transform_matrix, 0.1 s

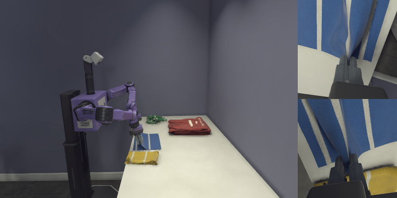R 427 -149 858, 25 0 -97, 97 1 25, 11. L 397 114 860, 26 0 -97, -97 -1 -26, 3. Base. Camera 559 -1463 1456, -4 98 -21, 100 4 -3
right matrix: -0.013 0.968 0.252 0.427 1.000 0.013 0.000 -0.149 -0.003 0.252 -0.968 0.858; gripper: 0.011
left matrix: 0.013 -0.967 0.256 0.397 -1.000 -0.013 0.003 0.114 0.001 -0.256 -0.967 0.860; gripper: 0.003
base: 0.000 0.000 0.000

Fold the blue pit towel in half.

right matrix: -0.012 0.959 0.283 0.418 1.000 0.012 0.003 -0.150 0.000 0.283 -0.959 0.837; gripper: 0.005
left matrix: 0.012 -0.958 0.286 0.387 -1.000 -0.013 0.001 0.112 0.003 -0.286 -0.958 0.838; gripper: 0.001
